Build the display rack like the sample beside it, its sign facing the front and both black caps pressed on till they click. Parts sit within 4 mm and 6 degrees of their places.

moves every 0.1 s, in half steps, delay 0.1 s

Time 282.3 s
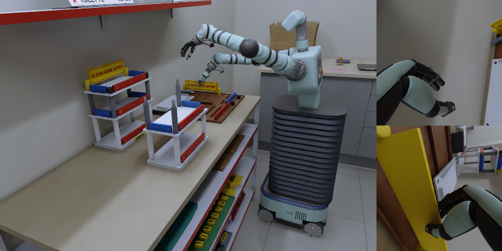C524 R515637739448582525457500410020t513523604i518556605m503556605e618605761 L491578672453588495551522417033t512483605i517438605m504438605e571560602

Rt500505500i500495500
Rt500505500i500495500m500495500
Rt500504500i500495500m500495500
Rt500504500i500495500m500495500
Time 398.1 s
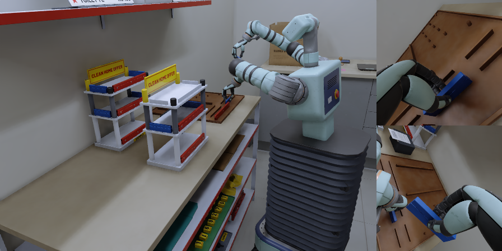C524 R573589698500600499400500492006t513530605i518548606m504548605e660580699 L555650681500600500590500457006t513471604i518452605m503452605e557583602

L485436470500494500500i500505498m500503499
L473424447500488500500
L466420432500486500500
L463420429500486500500e470432447
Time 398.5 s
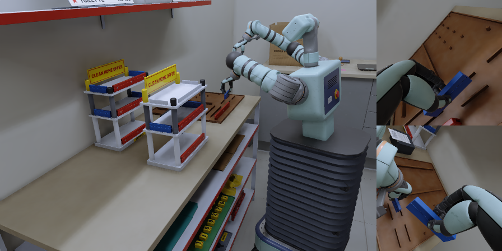C524 R573589698500600499400500492006t513530605i518548606m504548605e660580699 L551636674499600501593501462006t513471604i518453605m503452605e553573596

L464422431499484498500
L466422432497484500500
L464420431497486500500
L464420431499486498500
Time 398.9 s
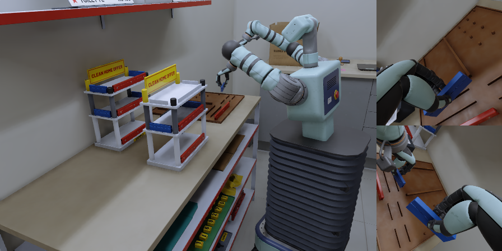C524 R573589698500600499400500492006t513530605i518548606m504548605e660580699 L543620659499600501596501473006t513471604i518453605m503453605e547558583

L464420431499484498500
L463420429498484501500
L463422429498484501500
L464422431499484498500
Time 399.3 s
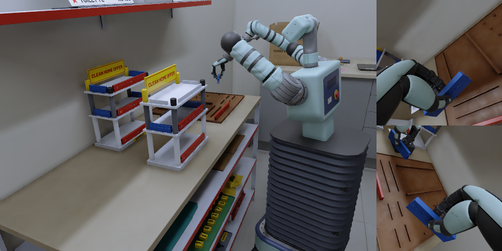C524 R573589698500600499400500492006t513530605i518548606m504548605e660580699 L535603644499600501599501484006t513471604i518453605m503453605e544547569

L464420431499486498500
L464420431498486501500
L464420431498484501500
L464420431497484500500
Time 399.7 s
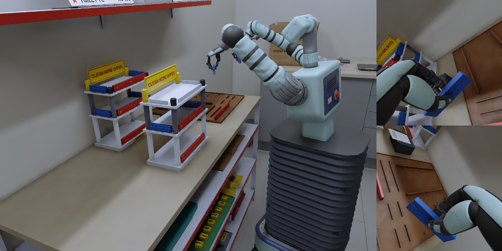C524 R573589698500600499400500492006t513530605i518548606m504548605e660580699 L527586629499600501600501495006t513471604i518453605m503453605e544540554

L464422433499486498500
L467428436500486500500
L474444448498488501500
L483462465498492501500
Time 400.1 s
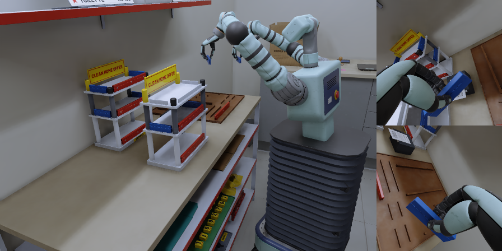C524 R573589698500600499400500492006t513530605i518548606m504548605e660580699 L520570616500600501600500505006t513471604i518453605m503453605e546535542

L491478484
hold
hold
hold
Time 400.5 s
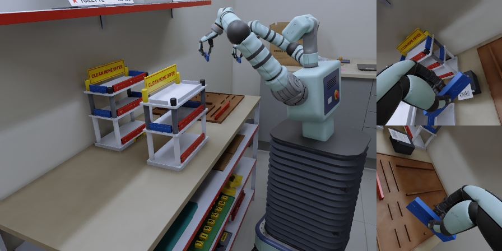C524 R573589698500600499400500492006t513530605i518548606m504548605e660580699 L518567613500600500600500508006t513471604i518453605m503453605e547534540

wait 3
L503498497
hold
L503496497
hold
hold
B500501503
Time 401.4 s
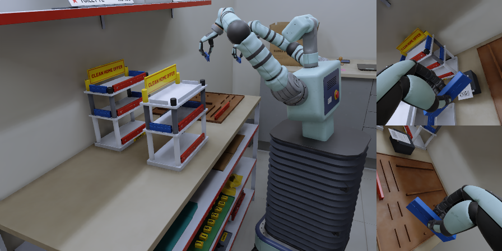C524 R573589698500600499400500492006t513530605i518548606m504548605e660580699 L518567613500600500600500508006t513471604i518453605m503453605e547534540

B502505513
B503510528
B505515542
B506520553
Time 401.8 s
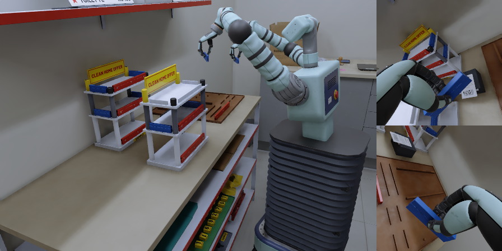C524 R567590694499600499401499488006t513530605i518548606m504548605e652580698 L516566607499600500599501512006t513471604i518453605m503453605e546534534

B507524562
B507526568
Rt502508498 B507527571
B507526570
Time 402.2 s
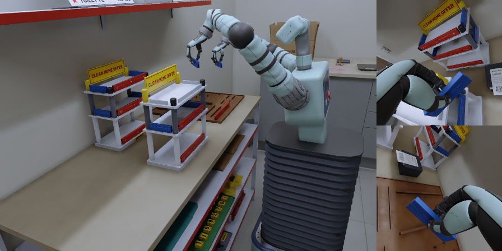C524 R535590670500600499405500469006t513530605i518548606m504548605e620580691 L501567575500600500595500530006t513471604i518453605m503453605e546534510

B507525567
B506523561
B506519552
Lt500493498i500504499m500503498 B505515540
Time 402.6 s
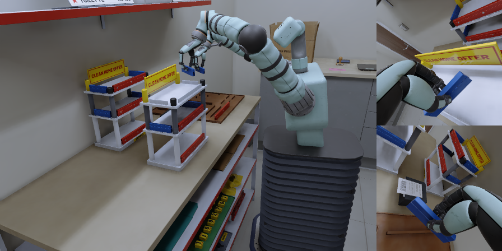C524 R507589637500600499413500451006t513529605i518548606m504548605e586580676 L494567537500600500587500549006t513471604i518453605m503453605e551534483

B503510526
B501505512
hold
Rt500509498m500498499
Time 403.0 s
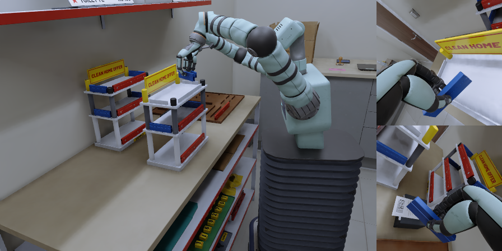C524 R497589621500600500418500443006t514529605i518548606m504548605e573580667 L493567520500600500582500557006t513471604i518453605m503453604e554534472

hold
hold
hold
hold
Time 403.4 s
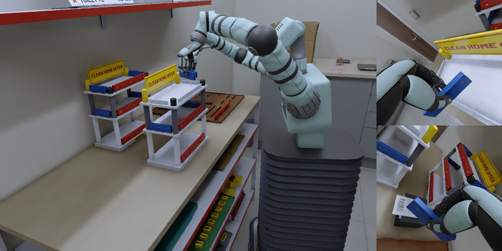C524 R498589623500600499418500443006t513529605i518548606m504548605e573580667 L493567522500600500583500556006t513471604i518453605m503453604e554534472

hold
hold
hold
R502492479500496500500 L495498493500496500500
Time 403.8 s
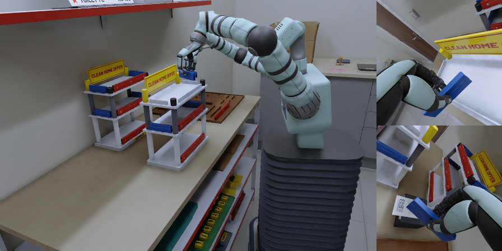C524 R498589622500600499418500443006t513529605i518548606m504548605e573580667 L493567521500600500583500556006t513471604i518453605m503453604e554534472

R502484455500490500500 L485500483500490500500
R499476431498484502500 L473504473498484500500
R500470413498478502500 L465506466498480500500
R500470404498476502500 L459506463498478500500
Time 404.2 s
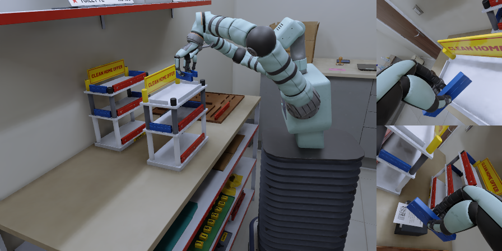C524 R498587614499600499422499437006t513529605i518548606m504548605e569579663 L489567518500600499578500562006t513471604i518453605m503453604e553535474

R502470402496476503500 L456506459498476500500
R502468402496476503500 L456506459498474498500
R502466402498476502500 L456504461498474500500
R500468402499478504500 L456506459498474500500
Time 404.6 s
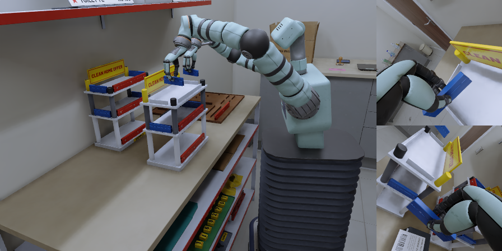C524 R497581592498600497435497424006t513529605i518548606m504548605e559575652 L479569510502600498565500576006t513471604i518453605m503453604e549537478

R500470404497478505500 L456506459496474501500
R503470406496476503500 L461506465496476501500
R502474414498478502500 L468510471498480500500
R504492442498486502500 L483514483
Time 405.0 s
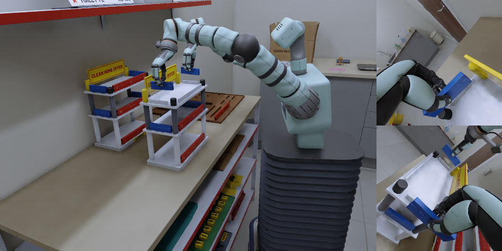C524 R497574571497600496450495414006t513529605i518548606m504548605e552571636 L469571501503600497549501587006t513471604i518453605m503453604e543541484

R503508473498494502500 L497514494
R505506493 L504506501498500502500
R504500501
L505496503
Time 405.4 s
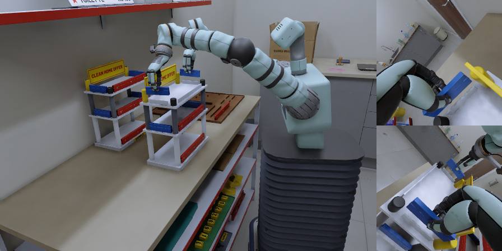C524 R497575562497600495456494410006t513529605i518548606m504548605e550571630 L466575499503600496545502589006t513471604i518453605m503453604e541543485

hold
hold
hold
R505498503
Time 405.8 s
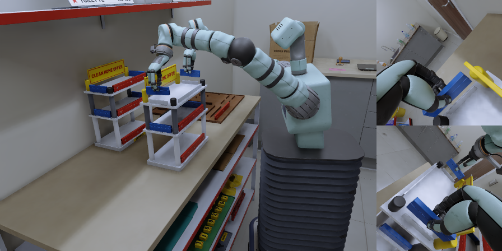C524 R497575562497600495456494410006t513529605i518548606m504548605e550571630 L466575499502600496545503589006t513471604i518453605m503453604e541543485

hold
hold
hold
hold
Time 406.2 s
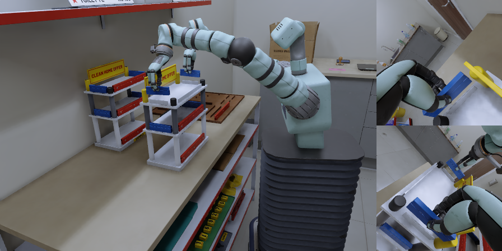C524 R497575562496600495456494411006t513529605i518548606m504548605e550571630 L466575499502600496545503589006t513471604i518453605m503453604e541543485

R502498500502498498500
R502500500503498495500
R502500500505498495500 L504500501502500502500
R502500498507496495500 L504504501507500507500
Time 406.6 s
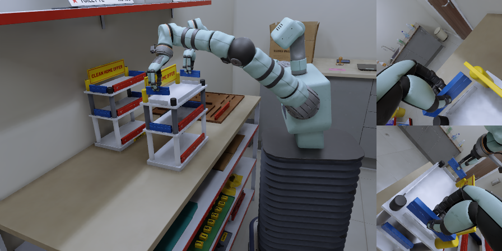C524 R497575562499600496457496410006t513529605i518548606m504548605e549571629 L466575499502600496545502589006t513471604i518453605m503453604e541543485

R502502498505496495500 L504506499507500507500
R502506500 L504506499
R502508502 L502508502m500502500
R503508504 L503508504
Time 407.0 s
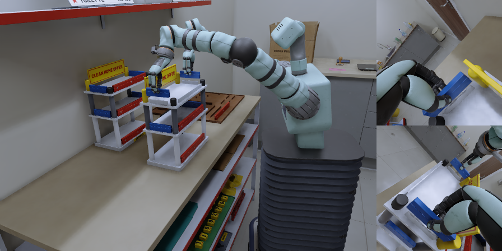C524 R496577562502600499458500409006t513529605i518548606m504548605e549570627 L466577499499600500545500589006t513471604i518453605m503453604e542543482

R503508504 L504508501
R504506501 L504506499
R504506499 L504506499
R504508499 L504508499
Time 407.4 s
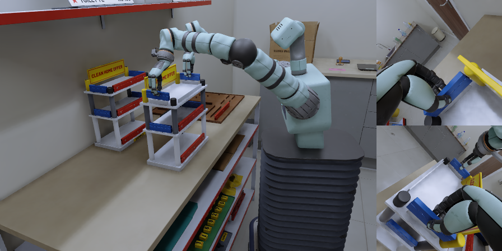C524 R496579562502600499458500409006t513529605i518548606m504548605e549572628 L466579499499600500545501589006t513471604i518453605m503452605e541543481

R504508501 L504508501
R502508502 L504508501
R502508502 L502508502
R504508501 L502506502
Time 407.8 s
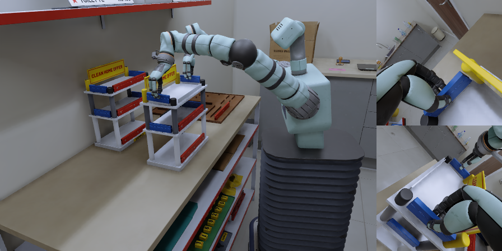C524 R496582562502600499458500409006t513529605i518548606m504548605e548573629 L466582499499600500545500589006t513471604i518453605m503452605e541544480

R504508501 L504506501
R502508500 L504508499
R502504500 L504506501
hold
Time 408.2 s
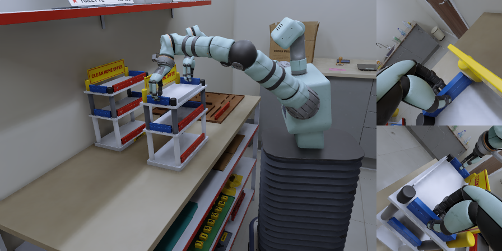C524 R496584562502600499458500409006t513529605i518547606m504548605e548575630 L466584499499600500545501589006t513471604i518453605m503453605e541545479

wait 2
Rt500505499i500497499m500499500 Lt500496499i500502499m500502499
Rt500501500i500500501m500500501 Lt501500500i500500501m500501500
Rt500499500i500501500m500501500 L502498500t500501500i500499500m500499500
Rt500498500i500502500m500502500 Lt500502500i500498500m500498500
Rt500498500i500502499m500503499 Lt500502500i500498499m500497500
Rt500497500i500503500m500503500 Lt500503500i500497500m500496500
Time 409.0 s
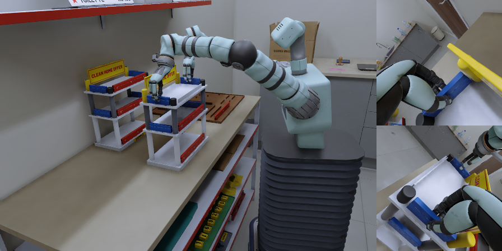C524 R496584562502600499458500409009t513528606i518549606m504549605e548575629 L466584499499600500545500589009t513473604i518452606m503452605e541545479

R504496501t500495499i500506499m500505500 L504496501t500503500i500496500m500496500
Rt500497499m500503500 Lt500502500i500496500m500496500
hold
Ri500501500m500501500
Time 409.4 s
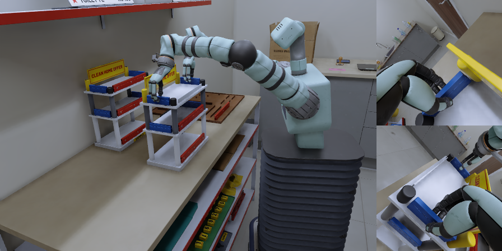C524 R496584562502600499458500409017t512524605i518554605m504554605e548575630 L466584499499600500545500589016t513476604i518448605m503447605e541545479

hold
Li499499500
R504486501 L504484501
R504470501 L504464501
R506462513500504500500 L514450499500512500500
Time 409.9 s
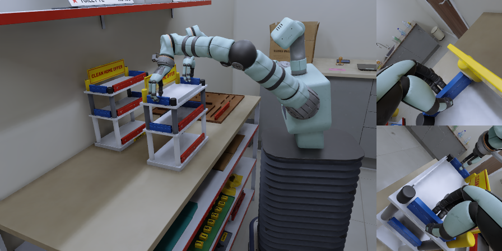C524 R496583562502600499458500409019t512524604i518555605m504555605e548575629 L466583499499600500545500589018t513476604i518446605m503446605e541544479

R511462537502512500500 L529446495498532500500
R515484558500518500500 L541458492498548500500
R517522570500522502500 L547482491500554500500
R516548576500524500500 L545498492500554500500
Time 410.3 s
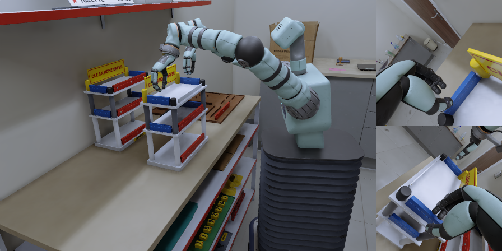C524 R498577569502600499451500413019t512524604i518555605m504555605e551571634 L471573498499600499563501577018t513476604i517445605m503446605e546541472

R515554579502524500500 L543504492500554500500
R517554578502524500500 L543506492500554498500
R518554576500524500500 L545506490502554498500
R518552576500524500500 L547506489502554498500
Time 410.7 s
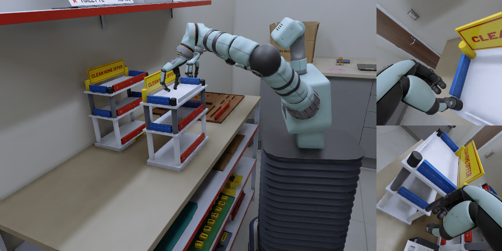C524 R501589586501600500436500423019t512524604i518555605m504555605e559579652 L480574496498600499589502545018t513476604i517445605m503446605e554546453

R518552576502524500500 L547506491500556498500
R516554576502524498500 L545508492500556498500
R514554577500524498500 L543508490500554498500
R516552574500524500500 L543506490500554498500
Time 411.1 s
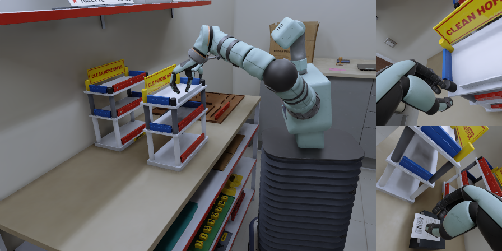C524 R505602603501600500422500437019t512524604i518555605m504555605e570585666 L490577494499600500600501503018t513476604i517445605m503446605e561555440

R516548572502524500500 L543506492500554498500
R513540561502520500500 L539506493500546498500
R512528541500512500500 L529502495502532498500
R506516523500508500500 L515500495502518498500
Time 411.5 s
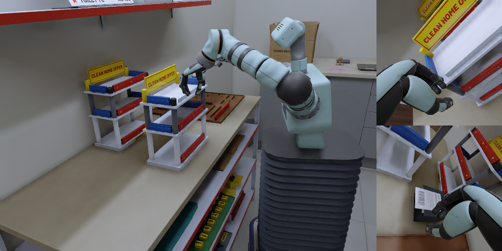C524 R507613619501600500413500451019t512524604i518555605m504555605e582590675 L499578492499600499594501465018t513476604i517445605m503446605e568561432

R502506510 L506500499500508498500
hold
L502498500
hold
